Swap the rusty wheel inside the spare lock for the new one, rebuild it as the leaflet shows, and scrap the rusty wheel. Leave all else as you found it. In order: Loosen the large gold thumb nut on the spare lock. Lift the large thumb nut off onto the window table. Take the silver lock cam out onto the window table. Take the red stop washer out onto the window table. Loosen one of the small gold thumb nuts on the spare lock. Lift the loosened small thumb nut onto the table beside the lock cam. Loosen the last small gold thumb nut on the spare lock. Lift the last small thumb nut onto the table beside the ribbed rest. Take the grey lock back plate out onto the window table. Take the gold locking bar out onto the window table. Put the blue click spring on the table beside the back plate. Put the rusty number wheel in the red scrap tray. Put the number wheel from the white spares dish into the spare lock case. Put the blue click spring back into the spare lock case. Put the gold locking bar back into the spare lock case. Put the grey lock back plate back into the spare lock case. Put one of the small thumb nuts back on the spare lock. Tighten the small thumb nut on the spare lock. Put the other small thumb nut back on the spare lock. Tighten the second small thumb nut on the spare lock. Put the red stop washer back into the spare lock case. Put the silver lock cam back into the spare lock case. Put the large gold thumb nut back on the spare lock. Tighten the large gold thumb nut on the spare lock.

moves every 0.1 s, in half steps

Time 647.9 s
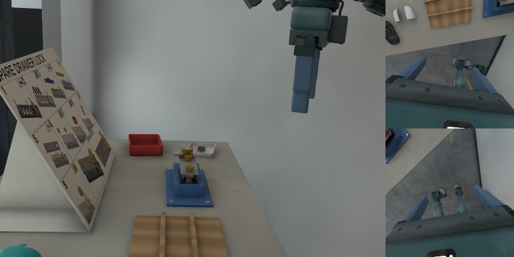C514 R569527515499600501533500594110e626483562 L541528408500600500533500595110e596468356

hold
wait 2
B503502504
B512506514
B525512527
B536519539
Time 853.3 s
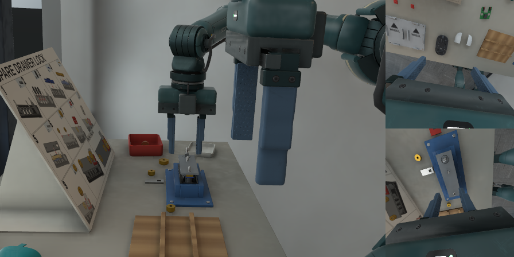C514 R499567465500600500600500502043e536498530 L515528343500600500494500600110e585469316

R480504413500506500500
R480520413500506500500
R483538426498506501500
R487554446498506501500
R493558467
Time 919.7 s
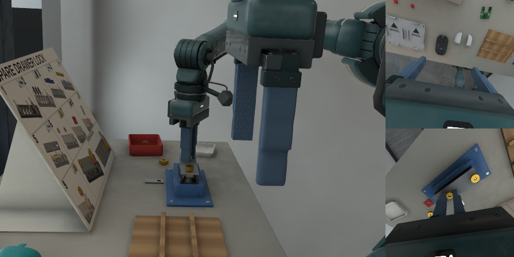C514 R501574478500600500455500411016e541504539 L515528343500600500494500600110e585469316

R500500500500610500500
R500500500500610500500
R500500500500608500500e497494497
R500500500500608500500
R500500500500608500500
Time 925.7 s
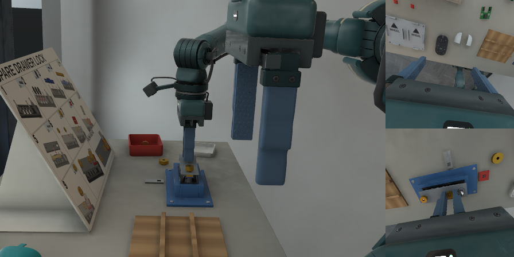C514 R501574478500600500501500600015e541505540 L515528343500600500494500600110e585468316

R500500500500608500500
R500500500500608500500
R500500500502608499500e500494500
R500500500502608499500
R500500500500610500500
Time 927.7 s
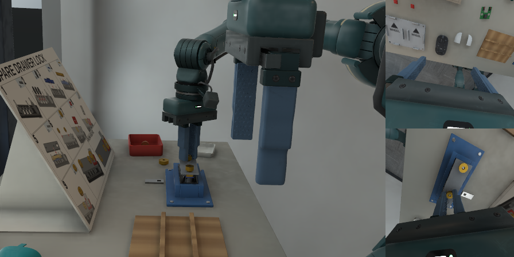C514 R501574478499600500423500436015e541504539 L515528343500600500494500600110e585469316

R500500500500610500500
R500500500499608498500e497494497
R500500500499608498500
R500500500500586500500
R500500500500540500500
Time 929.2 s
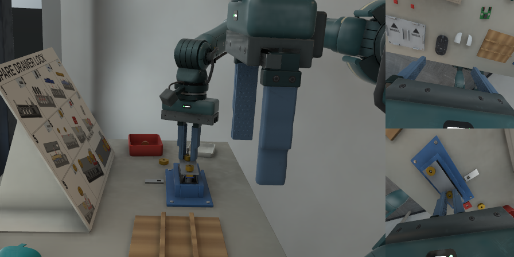C514 R501574478499600500405499531018e541503539 L515528343500600500494500600110e585468316

hold
hold
R500500500500476500500
R500500500500432500500
R500500500500402500500
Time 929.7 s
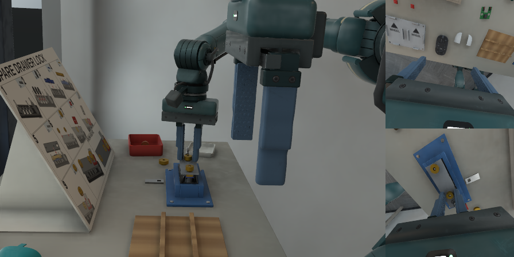C514 R501574478499600500401499517022e541504539 L515528343500600500494500600110e585468316

R500500500500392500500e500498500
R500500500500392500500
R499498498500392500500
R500500500500390500500
R500500500500390500500e500498500
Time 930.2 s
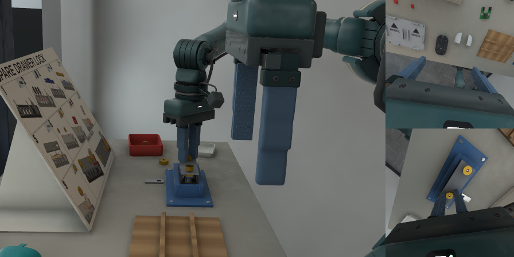C514 R501574478500600500442500419022e541504539 L515528343500600500494500600110e585468316

R500500500500392500500
R500500500498392501500
R500500500498392501500
R500500500500390500500e500498500
R500500500500390500500
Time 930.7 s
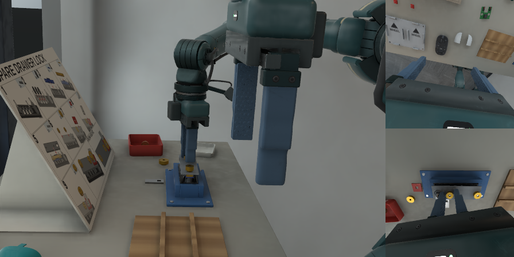C514 R501574478500600500539500408022e541504539 L515528343500600500494500600110e585468316

R500500500500392500500
R500500500500392500500
R500500500500392500500e501496502
R500500500500390500500
R500500500500390500500
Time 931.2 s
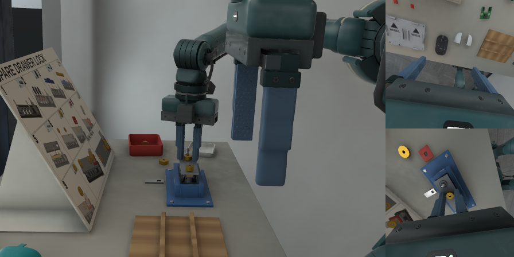C514 R501574478500600501599500486022e541504539 L515528343500600500494500600110e585468316

R500500500500392500500
R500500500500392500500
R500500500500392500500e501496502
R500500500500390500500
R500500500500392500500
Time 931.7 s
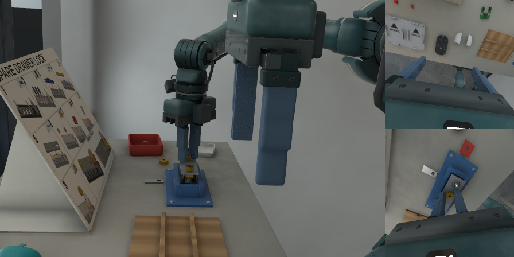C514 R501574478499600501563500578022e541505539 L515528343500600500494500600110e585468316

R500500500499390498500
R500500500500390500500e501496502
R500500500500392500500
R500500500500392500500
R500500500500392500500
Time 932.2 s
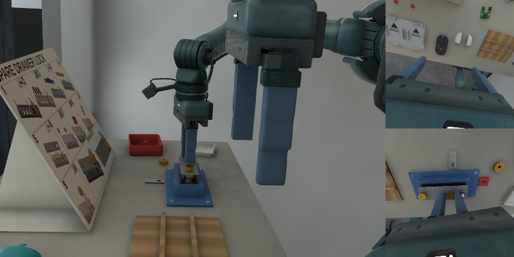C514 R501574478500600500465500594022e541505540 L515528343500600500494500600110e585468316

R500500500500416500500
R500500500500460500500
R498500501500490500500
hold
R500500500
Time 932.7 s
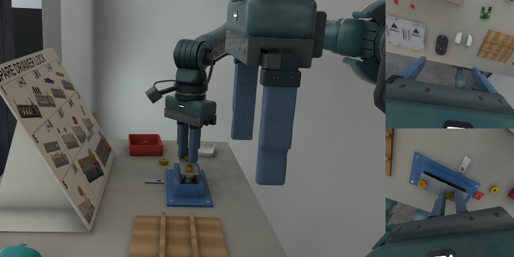C514 R501574478500600500433500574022e541506540 L515528343500600500494500600110e585468316

R500500500500500500478
hold
R500500500
hold
R500500500500524500500
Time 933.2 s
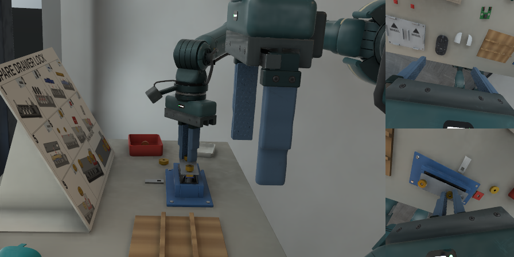C514 R501574478500600500433500574016e541506540 L515528343500600500494500600110e585468316

R500500500500562500500e501494502
R500500500500588500500
R500500500500596500500
R500500500500598500500
R500500500500600500500e500498500
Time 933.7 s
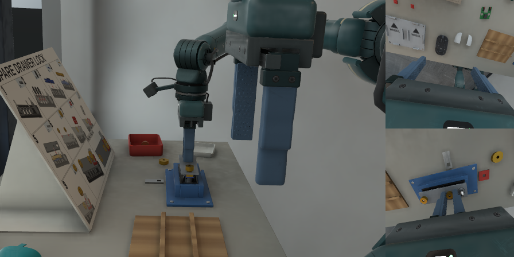C514 R501574478500600500493500600015e541505540 L515528343500600500494500600110e585468316

R500500500500598500500
R500500500500598500500
R500500500500598500500e500498500
R500500500500598500500
R500500500500598500500
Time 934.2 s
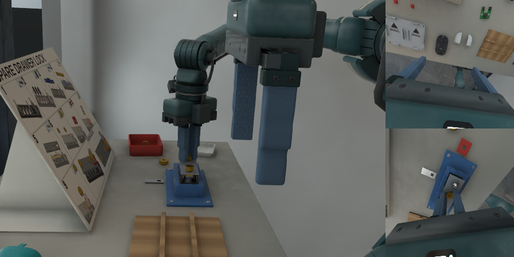C514 R501574478499600500582501558015e541505540 L515528343500600500494500600110e585468316

R500500500500600500500e500498500
R500500500500598500500
R500500500499598498500
R500500500499598498500e500498500
R500500500502600499500
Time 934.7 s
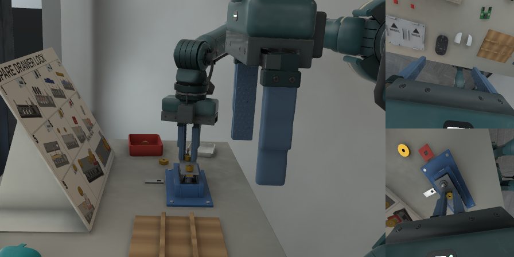C514 R501574478500600500595500469015e541505540 L515528343500600500494500600110e585467316

R500500500502578499500
R500500500500538500500
hold
hold
R500500500500502500522
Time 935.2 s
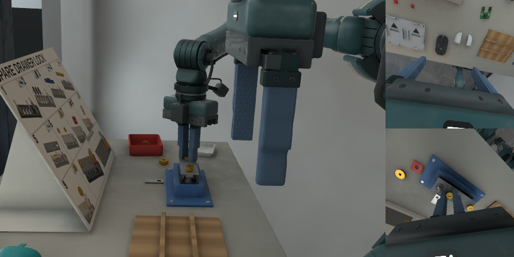C514 R501574478500600500579500438015e541505540 L515528343500600500494500600110e585467316

hold
R500500500500500500500
hold
hold
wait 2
R500496500
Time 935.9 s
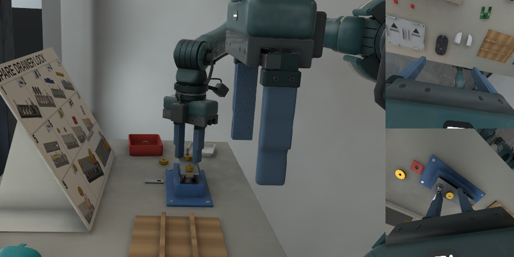C514 R501574478500600500579500438037e541505540 L515528343500600500494500600110e585467316

R500488500
R500478500
R500472503500498500500
R497472518500486500500
R495478538500474500500
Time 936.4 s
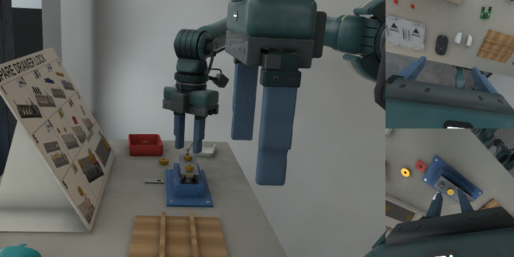C514 R501569480500600500581500442037e542503541 L515528343500600500494500600110e585467316

R491486559500468500500
R489496574500468500500
R486514581500468500500
R490534576500468500500
R492552556500468500500
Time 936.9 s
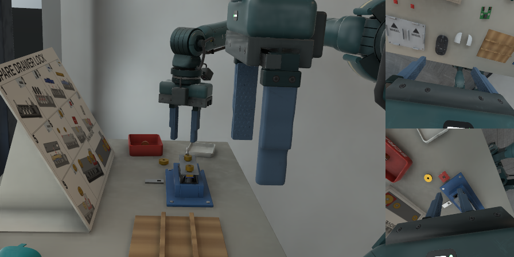C514 R498570499500600500595500469037e551505550 L515528343500600500494500600110e585467316

R495562535500468500500
R498556517500468500500e498514501
R499544506500468500500e499508498
R498530501501468502500e495506497
R498520501501470502500
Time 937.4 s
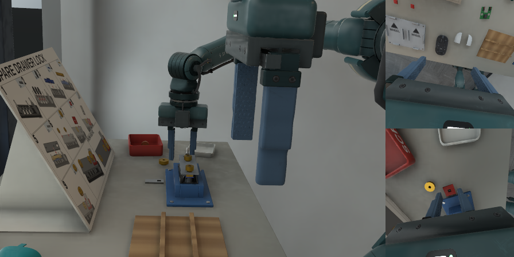C514 R497584504500600500600500499037e552509551 L515528343500600500494500600110e585468316

R500510500500482500500
hold
hold
hold
R500506500
R500512500
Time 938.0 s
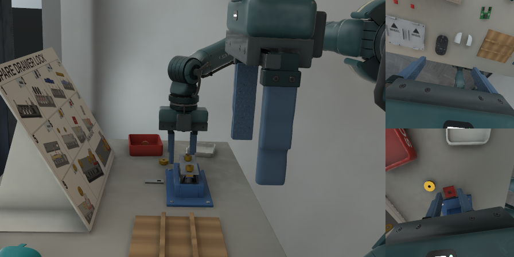C514 R497585504500600500600500507037e552509551 L515528343500600500494500600110e585468316

R500516500
R500516500
R500510500
hold
hold
R500500500500500500495
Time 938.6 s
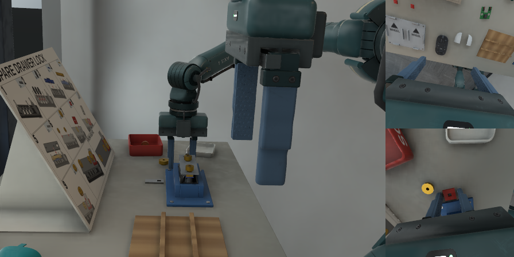C514 R497588504500600500600500507037e551510550 L515528343500600500494500600110e585468316

hold
hold
R500500500500500500495
hold
R500500500500500500495
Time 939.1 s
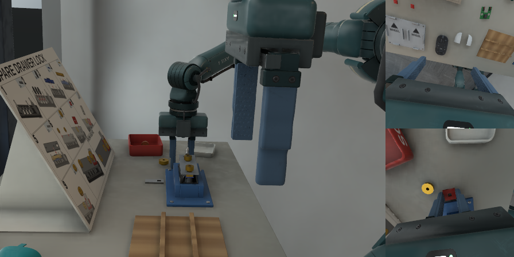C514 R497589504500600500600500507028e551510550 L515528343500600500494500600110e585468316

hold
hold
R500498500
R500492500500500500504
R500482500
R500468500
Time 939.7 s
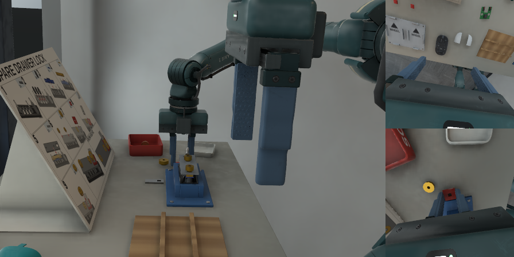C514 R497586504500600500600500507027e551510551 L515528343500600500494500600110e585468316

R500454500
R502438496
R503426487
R506430464
R510444443
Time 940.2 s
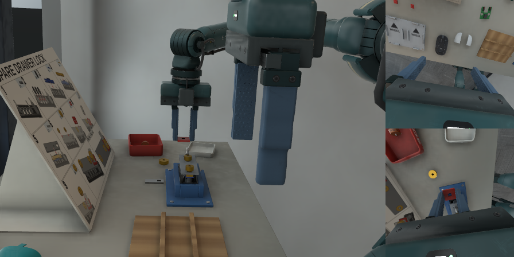C514 R498568498500600500600500507027e552504551 L515528343500600500494500600110e585468316

R512468433
R510490437e473486473
R509506451
R506510466
R504512483
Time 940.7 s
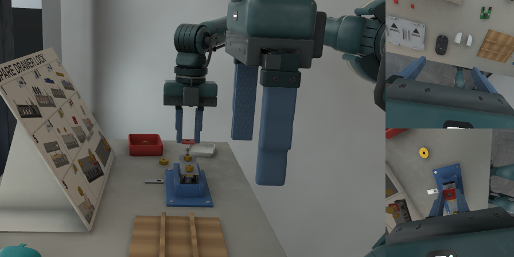C514 R501567485500600500600500507027e545502544 L515528343500600500494500600110e585468316

R502510496
hold
hold
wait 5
R497506500
R497514500
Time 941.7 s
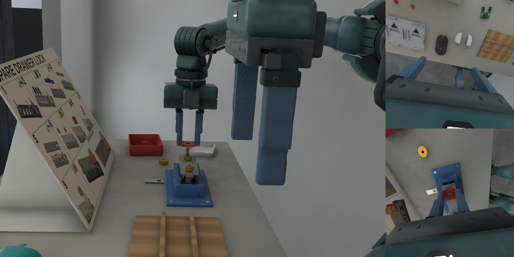C514 R501569485500600500600500507027e545503544 L515528343500600500494500600110e585468316

R498520501500502500500
R498520501
R500518500
R500514500
R500512500
